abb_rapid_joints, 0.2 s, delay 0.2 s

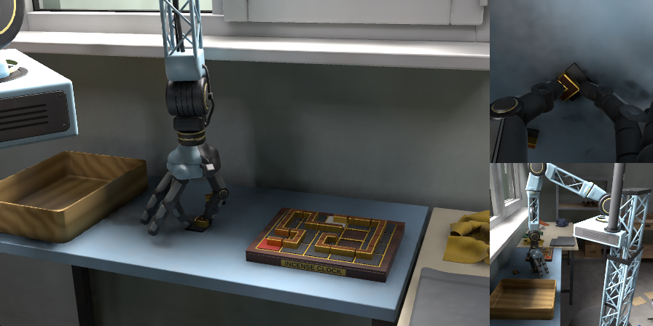R joints -29 60 -1 118 -24 1 -120, 519 241 29, 2 0 -100, -99 14 -2, 20, tips 0 -22 176, 30 113 167, 0 20 178, -30 115 165. Torso joints 693. Camera -61 -992 624, 47 82 -33, 86 -51 -3
MoveAbsJ [-28.6,60.0,-0.5,118.1,-23.8,1.0,-119.8], vmax, fine, tool0;
g_MoveTo 19.5;
Set_thumb [0.0,-22.4,175.6];
Set_index [30.3,112.7,166.9];
Set_middle [0.0,20.4,177.5];
Set_ring [-30.3,115.4,164.6];
Set_torso [692.7];

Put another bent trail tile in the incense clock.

MoveAbsJ [-26.4,57.1,0.4,119.2,-21.9,2.8,-117.3], vmax, fine, tool0;
g_MoveTo 5.0;
Set_thumb [0.0,-12.8,172.5];
Set_index [30.3,102.5,172.9];
Set_middle [0.0,6.7,172.7];
Set_ring [-30.3,102.7,172.8];
